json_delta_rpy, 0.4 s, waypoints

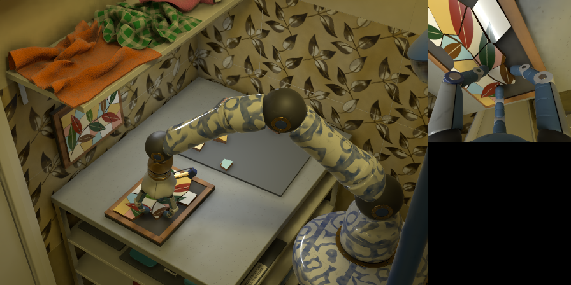R 581 186 35, 17 -7 -98, -39 91 -13, 45, tips 0 -30 147, 26 15 147, -27 16 147. Base. Camera -162 1028 1206, 42 -63 -65, -84 -55 -1

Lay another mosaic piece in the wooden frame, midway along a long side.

{"arm": {"position": {"x": 0.7, "y": 0.2, "z": 1.9}, "grip": 0.35, "thumb": {"thumb_x": 0.0, "thumb_y": -2.9, "thumb_z": 0.0}, "index": {"index_x": 1.9, "index_y": 1.5, "index_z": 0.0}, "middle": {"middle_x": -0.5, "middle_y": 0.1, "middle_z": 0.0}}, "base": {"forward": 0.2, "left": -0.1, "turn_left": 0.0}}
